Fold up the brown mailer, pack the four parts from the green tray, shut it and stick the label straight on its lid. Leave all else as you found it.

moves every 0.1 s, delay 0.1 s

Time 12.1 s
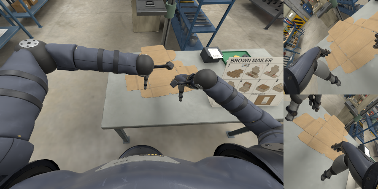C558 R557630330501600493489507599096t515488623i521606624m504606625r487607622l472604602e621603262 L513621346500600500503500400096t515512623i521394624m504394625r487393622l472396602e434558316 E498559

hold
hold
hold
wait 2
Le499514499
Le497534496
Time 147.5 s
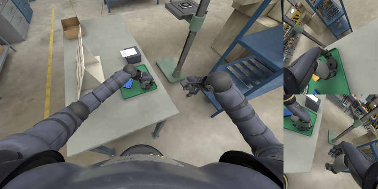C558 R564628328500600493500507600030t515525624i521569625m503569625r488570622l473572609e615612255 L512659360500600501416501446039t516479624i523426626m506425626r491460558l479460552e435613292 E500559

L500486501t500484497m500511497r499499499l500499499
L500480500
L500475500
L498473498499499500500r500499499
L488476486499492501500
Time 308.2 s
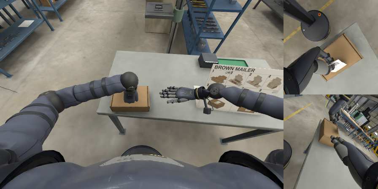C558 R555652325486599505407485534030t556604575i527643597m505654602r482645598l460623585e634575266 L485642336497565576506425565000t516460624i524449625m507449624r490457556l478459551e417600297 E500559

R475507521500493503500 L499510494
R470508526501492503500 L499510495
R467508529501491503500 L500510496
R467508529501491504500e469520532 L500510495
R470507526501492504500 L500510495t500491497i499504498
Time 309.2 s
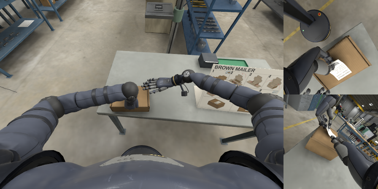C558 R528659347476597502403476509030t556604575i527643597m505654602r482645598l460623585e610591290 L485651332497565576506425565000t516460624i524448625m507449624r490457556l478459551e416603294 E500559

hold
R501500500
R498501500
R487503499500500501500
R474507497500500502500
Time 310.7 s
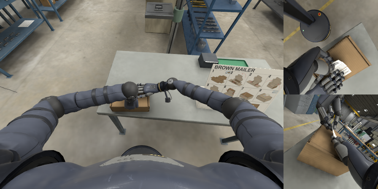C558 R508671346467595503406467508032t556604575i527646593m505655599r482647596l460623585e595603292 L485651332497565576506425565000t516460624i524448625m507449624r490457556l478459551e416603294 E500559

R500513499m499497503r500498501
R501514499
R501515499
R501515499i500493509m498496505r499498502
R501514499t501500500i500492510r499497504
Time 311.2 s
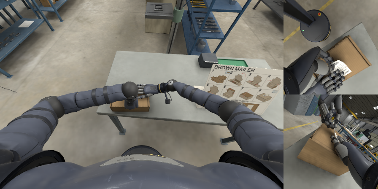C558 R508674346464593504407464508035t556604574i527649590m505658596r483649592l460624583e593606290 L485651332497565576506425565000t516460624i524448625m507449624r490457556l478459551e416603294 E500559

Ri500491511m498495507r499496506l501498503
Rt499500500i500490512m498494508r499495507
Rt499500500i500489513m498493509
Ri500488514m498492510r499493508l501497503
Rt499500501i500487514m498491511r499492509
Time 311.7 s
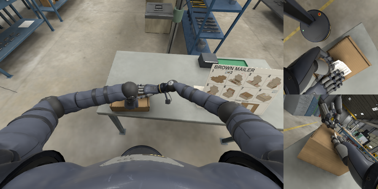C558 R507673346463593505408463508034t555604574i527648591m505657597r482648593l460624584e593607290 L485651332497565576506425565000t516460624i524448625m507449624r490457556l478459551e416603294 E500559

Rt501500500i500487515m498490511r499492509 L500501501
Rt501500500i501488513m497491510r499492509
Ri501488513m497491510r499492509
Ri500487514m497490511r499492509
Ri500486514m497489511l501499502 Lt501492497i499504499m499506497
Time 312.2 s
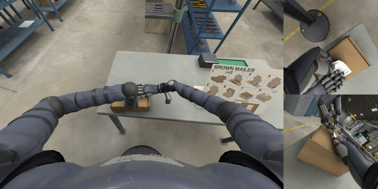C558 R507673346462592505408462507032t556604574i527646594m505655600r482646596l460622586e593607290 L485651332497565576506425565000t516460624i524448625m507449624r490457556l478459551e416604294 E500559

Ri500486514r500491509 Lt500496499i500502500m499502499
Ri500486514l500499501 Lt500501500i500499500m500499500
Ri501486514m497489511 Lt500502500i500498500m500498500
R504517499i501486514r500492508 Lt500503500i500496500m501497500
Ri500485514l500500499 Lt500504500i500497499m500497499
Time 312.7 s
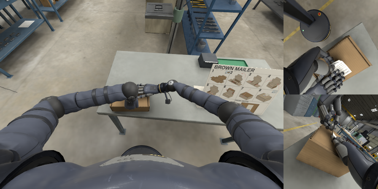C558 R507673346462592505408461507030t556604574i527644596m504654601r482645597l460621587e593607290 L485651332498565576506425565002t516462624i524444626m507446625r490457556l478459551e416604294 E500559

Rl500501499 L499500501t500506500i500493499m500492499r500501502l500501503
Rl501500500 Li500493499m500492499r500502506
Rl500501499 Li499494500m499493500r500501505l501502506
Rm498489511 L499500501t499502501i499497500r500501503l500501504
L499500501499500500500m499500501r500500502l500500502
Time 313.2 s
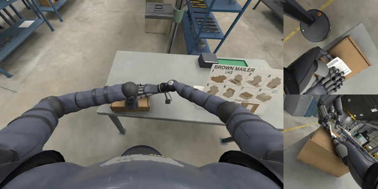C558 R507673346462592505408461507030t556604574i527643597m504654601r482645597l461622586e593607290 L485651332498565576506424565017t516468624i524435625m506436625r490459561l478460556e416604294 E500559

L499500502493499500500i500501500m500502500r500500502l500500502
Rm498489512 L499500504486499500500i500502500r500500502
L500501504483500500500i500503500r500500502
Rm498488512 L500501503482500500500r500500502l501500501
L500502500482500500500l501500501
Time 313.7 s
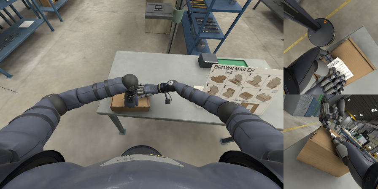C558 R507673346462592505408461507030t556604574i527643597m504654602r482645597l460623585e593607290 L485651332497581558505442581017t515469625i524437625m506437625r490459564l478461558e419602297 E500559

L500502498482500500500r500501501
Rm498488511r501493508 L500502496484500500500r500501501l500500501e508496507
Rm498489511 L500502495487500500500e503491508
Rm498488511 L500502491491500500500e499490507
Ri499487512 L500502489494500500500e496490505
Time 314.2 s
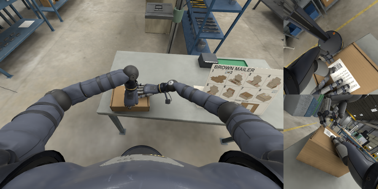C558 R507673346462592505408461507030t556604574i527643597m504654601r482645597l460623585e593607290 L485652327497593535505465593017t515469625i524438625m506437625r490460566l479461560e422599301 E500559

Rr501493507 L499502492e496494503
L499501498
Rm498488512
Rr501493508
hold
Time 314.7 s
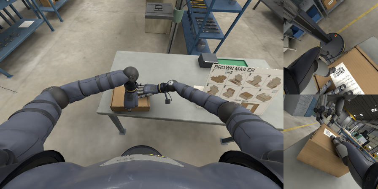C558 R507673347462592505408461507030t556604574i527643597m504654601r482645597l460623585e593607290 L485653324497594533506467594017t515469625i524438625m506437625r490460566l479461560e420597302 E500559

hold
Ri499488512r501494507 L500501503
Rr501493507 L500502504
L500502504
hold
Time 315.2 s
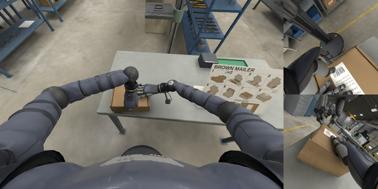C558 R507673347462592505408461507030t556604574i527643597m504654601r482645597l460623585e593607290 L485653325497594533506467594017t515469625i524438625m506437625r490460566l479461560e421597302 E500559

Ri499488511m499487513r501494506 L499501503
Rr501493507
R504516499 L498500501t500504499i500496500m500496500
R504514499i498488511 L490493497500499500500t500512499i500487500m500488500
R504510499r501493507 L481486494500496501500t500516500i500484501m500484501
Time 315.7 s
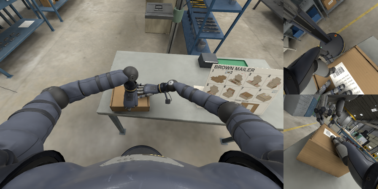C558 R507672346462592505408462507029t556604574i527643598m504654602r482645598l460623585e593607290 L483651324497594533505467594025t515473624i524433625m506433625r490460566l479461560e418597301 E500559

R504503499m498487513 L474486496502489501500i500488500
R504497500 L470489500504480502500i500494500m500494500
R504490500r501495505 L466490504506473503500
R502484498i499492507m500491507 L462489505507468504500
R495486485499500498500m500495504r500504497e512487502 L460488505508466504500
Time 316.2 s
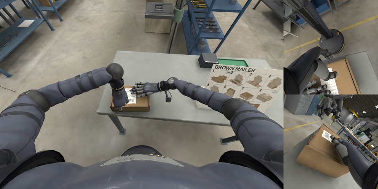C558 R508667345467594503406467508019t556604574i525632607m503643613r483638604l460623585e598602291 L465644323478591536470458586050t515486625i524421625m506421625r490460566l479461560e403593293 E500559

R487493473500500501500i501506495m501503497r499506494e511495496 L459488506509466504500
R489504479500500502500i502511490m501508493r499505494e503503494 L459488505508466504500
R496513493i502511490m501509491 L461489505508468503500
R500518500i501506494m501508492r500502498 L466491506507472503500
R500520500 L472493506505477503500
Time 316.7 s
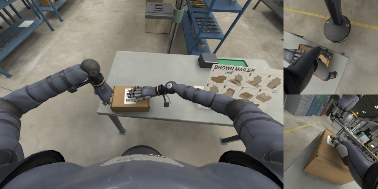C558 R504670337466594503406466508028t556604574i527643598m504651604r482645598l460623585e599604289 L443638326452583528431445547050t515486625i524421625m506421625r490460566l479461560e388587281 E500559

R500517500i500501499 L479494504504482502500
R501514499 L485496502503487502500
R501513499i500499500m499498502r500498502l500500501 L492498501
Ri500497503r500496504
R500502500m500496505r500495505 L499501502500500500500
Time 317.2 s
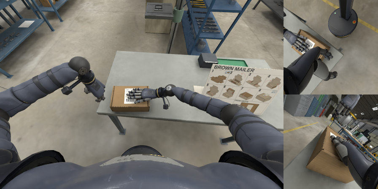C558 R504674338463593504408462508033t556604574i527646593m504657597r482648593l460625583e596608287 L435636327445581521425441530050t515486625i524421625m506421625r490460566l479461560e384585279 E500559

R501493499i500498503m500495506r500496505l500497503
R501485499i500497503m500495506l500496504
R501479497i500498502m500495505r501497504l500500499e512482509
R500482483500500500500i500499501m500499501r500499501e517485502
R500490471500500501500i500501500m500501499r500501499l500502498e518493493
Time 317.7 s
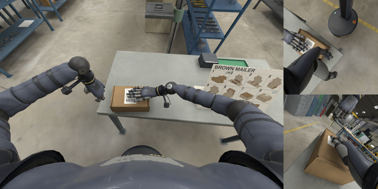C558 R504666334465594503407465508028t556604574i527643597m504651604r482643599l460622586e602601289 L435636327445581521425441530050t515486625i524421625m506421625r490460566l479461560e384585278 E500559

R500503477m500502498e509502491
R500514492e498508493
R499519500m500501499e492512495
R499519501i500500499e492512495
R500516500e493510495
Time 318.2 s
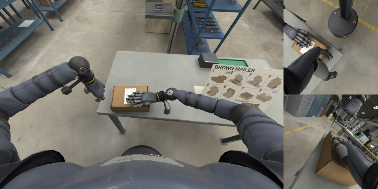C558 R504672329464593503407464508030t556604574i527644597m504654601r482646597l460623585e602605285 L435636327445581521425441530050t515486625i524421625m506421625r490460566l479461560e384585278 E500559

R501514499i500501499e494508496
R501513499i500499502e495505498
R501511499i500497504r500497504e496502501
Ri500496504m500496505r500496505e497500502
R501510499i500496504m500495506r500495506
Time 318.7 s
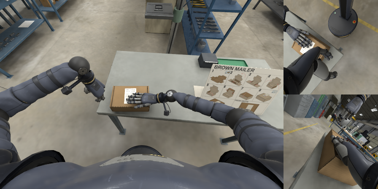C558 R503674329461592504408461508032t556604573i527646594m504657598r482648594l460624583e600608283 L435636327445581521425441529050t515486625i524421625m506421625r490460566l479461560e384585278 E500559

Rl500498502
Rt499499502m500494507r500495506l500498503
Rm500494507r500494507l500497503
Rm500494508r501493507
Ri500496505m500493508r501493508l500499501 L500500501
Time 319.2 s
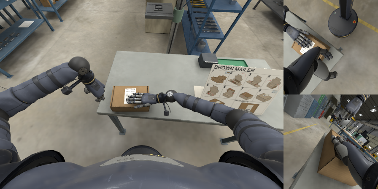C558 R503674329460592504409460508032t555604574i527645594m504656599r482647595l460624584e600609283 L435636327445581521425441529050t515486625i524421625m506421625r490460566l479461560e384585279 E500559

Rm500492509r501493508l501497503
Ri500496505m500494507 L500500501
Ri500495506m500492509r501492508
R502511499r501492508l501497503
Ri500495506l501497504
R502508499r500492508
R502501499m500492509r500492509
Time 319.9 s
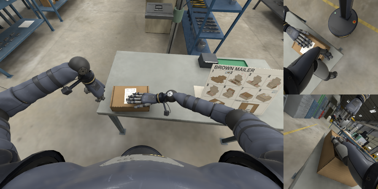C558 R503674329460592504409460508031t555604575i527644597m504654601r482645597l460622586e600609283 L435636327445581521425441529050t515486625i524421625m506421625r490460566l479461560e384585279 E500559

R502493499m500492508r501492509l500499502
R503486499t500500499
R504481499i500499500m501494505r501496504l499502498e512480511
R506477499500501498500i500503497m500501499r500502498l499502497e513478510
R513479497499502497500i500504496m500506494r499506494
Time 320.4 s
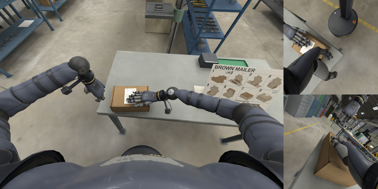C558 R505665328464593504407464509025t555604574i527641600m505646609r483638604l460622587e606600286 L435635327445581521425441530050t515486625i524421625m506421625r490460566l479461560e384585278 E500559

R523484493498504496500t500501500m500507493r499506493
R534487489498506494500i500501498
R543487487498508493500i500502498r500502498
R550485486498509492500l500502497
R554484484497509492500t501499500i500501498
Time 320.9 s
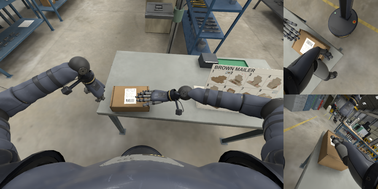C558 R525657323476597505405475521029t555604574i527644597m505653602r482645597l460621588e622585280 L435636327445581521425441530050t515486625i524421625m506421625r490460566l479461560e384585278 E500559

R554484484497510491500i500502498e533466470
R553485485498510491500t501500500e528468468
R547486486498508492500i500501498
R540488488497507493500i500502498
R532491491498506495500t499500500
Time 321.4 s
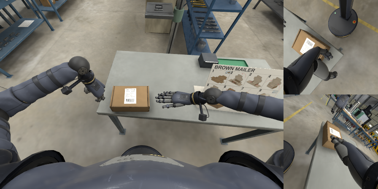C558 R553649315491600503408490538029t556604574i527643598m505653602r482645598l461621588e637569263 L435636327445581521425441530050t515486625i524421625m506421625r490460566l479461560e384585278 E500559

R524494493499504496500i500501498
R515496496499502497500i500502498
R506498499499501499500
Ri500501498
Ri500502498
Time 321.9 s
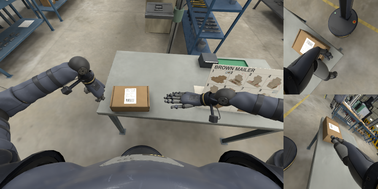C558 R560647313495600502410494542030t555604574i526643597m505653602r482645598l461621588e639565257 L435636327445581521425441530050t515486625i524421625m506421625r490460566l479461560e384585278 E500559

hold
Ri500501498
Ri501502498
hold
Ri500501498
Ri500502498
hold
Ri500501498
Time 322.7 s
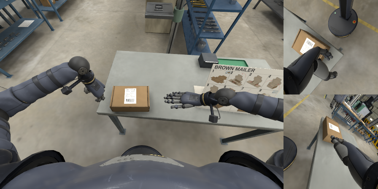C558 R560647313495600502410494542029t555604574i527643598m505653602r482645598l461621588e639565257 L435636327445581521425441530050t515486625i524421625m506421625r490460566l479461560e384585278 E500559

Ri500502498
hold
Ri500501498
Ri500502498
hold
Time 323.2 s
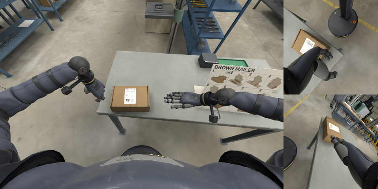C558 R560647313495600502410494542029t555604574i526642598m505653602r482645598l460621588e639565257 L435636327445581521425441530050t515486625i524421625m506421625r490460566l479461560e384585278 E500559

Ri500501498
Ri500502498
hold
Ri500501498
Ri501502498
hold
Ri500501498
Ri500502498
hold
Ri500501498
Ri500502498
hold
Ri500501498
Ri500502498
hold
Ri500501498l500502497
Ri500502498
hold
Ri500501498l499502498
Ri501502498
Rl499502497
Ri500501498l500502498
Ri500502498l500500499
Rl500499501
Ri500501498l500499501
Ri500502498
hold
Ri500501498
Ri500502498
hold
Ri500501498
Ri500502498
hold
Ri500501498
Ri501502498
hold
Ri500501498
Ri500502498
hold
Ri500501498
Ri500502498
hold
Ri500501498
Ri500502498
hold
Ri500501498
Ri500502498
hold
Ri500501498
Ri501502498
hold
Ri500501498
Ri500502498
hold
Ri500501498
Ri500502498
hold
Ri500501498
Ri500502498
hold
Ri500501498
Ri500502498
hold
Ri500501498
Ri501502498
hold
Ri500501498
Ri500502498
hold
Ri500501498
Ri500502498
hold
Ri500501498
Ri500502498
hold
Ri500501498
Ri500502498
hold
Ri500501498
Ri501502498
hold
Ri500501498
Ri500502498
hold
Ri500501498
Ri500502498
hold
Ri500501498
Ri500502498
hold
Ri500501498
Ri500502498
hold
Ri500501498
Ri501502498
hold
Ri500501498
Ri500502498
hold
Ri500501498
Ri500502498
hold
Ri500501498
Ri500502498
hold
Ri500501498
Ri500502498
hold
Ri500501498
Ri501502498
hold
Ri500501498
Ri500502498
hold
Ri500501498
Ri500502498
hold
Ri500501498
Ri500502498
hold
Ri500501498
Ri500502498
hold
Ri500501498
Ri501502498
hold
Ri500501498
Ri500502498
hold
Ri500501498
Ri500502498
hold
Ri500501498
Ri500502498
hold
Ri500501498
Ri500502498
done
